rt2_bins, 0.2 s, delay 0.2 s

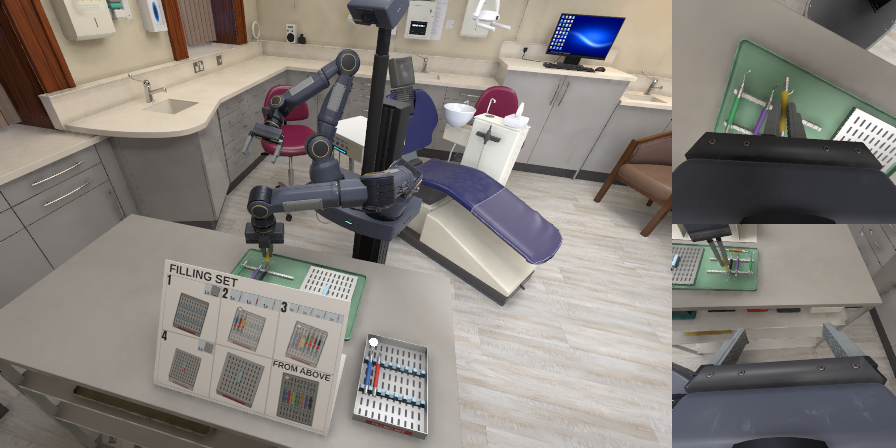R 297 -303 234, 74 20 -64, 38 -91 15, 110. L 548 -1 75, -11 -13 -98, -67 74 -2, 9. Base. Camera 1024 601 758, -65 -47 -60, -61 79 5

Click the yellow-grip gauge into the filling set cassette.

0 128 128 128 128 128 128 0 127 152 128 125 128 170 255 128 128 128
